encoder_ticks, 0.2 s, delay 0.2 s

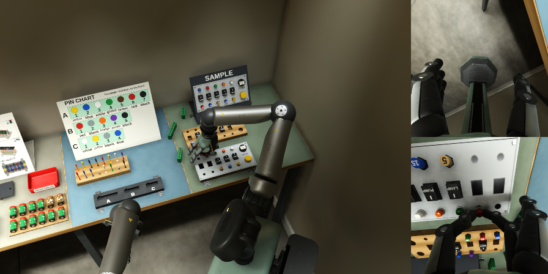R joints 6 122 -11 119 -67 25 79, 378 -498 911, 4 1 -100, 76 65 3, 8, tips 0 -14 144, 23 79 145, 0 12 146, -23 79 145. L joints 128 12 -112 102 -70 33 -92, 484 22 947, 0 0 -100, 0 -100 0, 126, tips 0 76 145, 23 -74 147, 0 -74 147, -23 -74 147. Torso joints 593. Base. Camera 4 425 2385, 23 -55 -80, -92 -38 0
2112,3437,1920,3397,1283,2330,2949,8,0,-14,144,23,79,145,0,12,146,-23,79,145,3499,2190,777,3205,1254,2426,1003,126,0,76,145,23,-74,147,0,-74,147,-23,-74,147,593,0,0,2048

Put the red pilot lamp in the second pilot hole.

2103,3425,1913,3399,1290,2312,2951,0,0,1,138,23,79,145,0,-11,135,-23,79,145,3499,2190,776,3205,1254,2426,1003,126,0,76,145,23,-74,147,0,-74,147,-23,-74,147,593,0,0,2048
